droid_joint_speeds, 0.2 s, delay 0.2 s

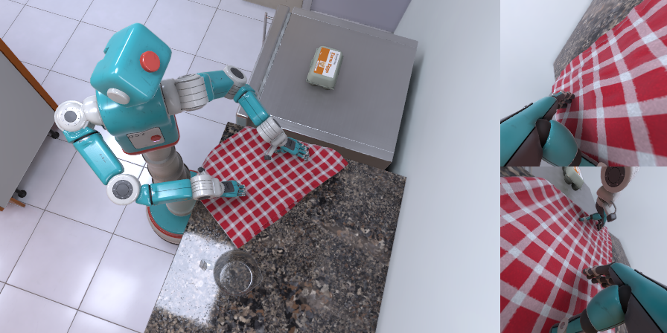R joints 71 -12 -94 71 74 -48 -10, 254 199 945, 1 0 -100, -5 100 0, 63, tips 10 -8 81, 14 69 82, 2 70 83, -8 70 80, -18 69 67. L joints -36 33 41 115 20 -70 50, 176 422 908, 0 0 -100, -48 -88 0, 63, tips 10 25 69, 13 -87 70, 3 -88 71, -8 -88 68, -20 -83 54. Torso joints 441. Camera 614 129 2122, -34 12 -93, 27 96 3

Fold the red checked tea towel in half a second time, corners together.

[0.00, 0.00, 0.00, 0.03, -0.02, 0.00, 0.03, 0.00, 0.000, 0.000, 0.000, 0.000, 0.000, 0.000, 0.000, 0.000, 0.000, 0.000, 0.000, 0.000, 0.000, 0.000, 0.000, 0.00, 0.00, 0.00, 0.00, 0.00, 0.00, 0.00, 0.00, 0.000, 0.000, 0.000, 0.000, 0.000, 0.000, 0.000, 0.000, 0.000, 0.000, 0.000, 0.000, 0.000, 0.000, 0.000, 0.000]
